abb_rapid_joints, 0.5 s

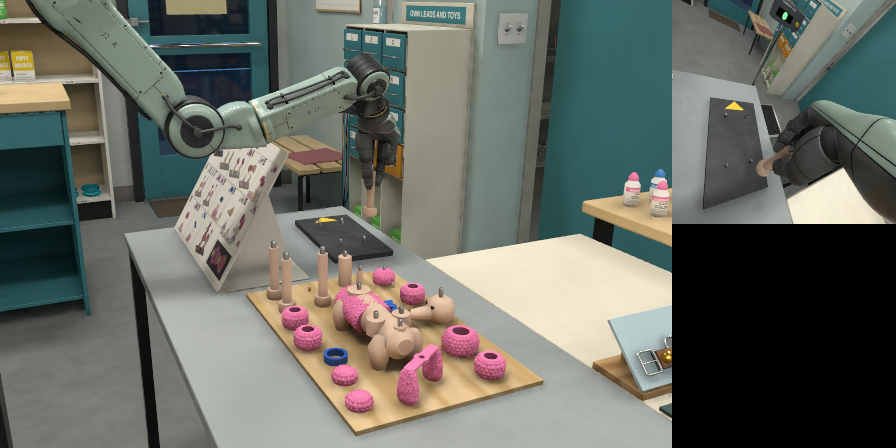R joints -3 32 77 28 -85 -47, 714 144 950, -1 0 -100, 58 81 -1, 9, tips 20 41 148, 31 69 150, 8 69 150, -14 51 67. Torso joints 718. Camera 206 -1209 1327, 29 90 -32, 95 -30 0
MoveAbsJ [-3.3,31.7,77.1,27.9,-84.8,-47.3], vmax, fine, tool0;
g_MoveTo 8.8;
Set_thumb [19.7,41.1,148.1];
Set_index [31.0,69.1,149.8];
Set_middle [8.0,69.1,149.5];
Set_ring [-14.1,51.4,67.2];
Set_torso [717.7];

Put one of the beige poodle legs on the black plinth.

MoveAbsJ [-15.0,38.6,60.5,30.6,-78.2,-56.3], vmax, fine, tool0;
g_MoveTo 0.0;
Set_thumb [20.6,51.6,144.9];
Set_index [29.7,64.0,148.3];
Set_middle [7.4,63.4,146.8];
Set_ring [-14.2,51.5,67.1];
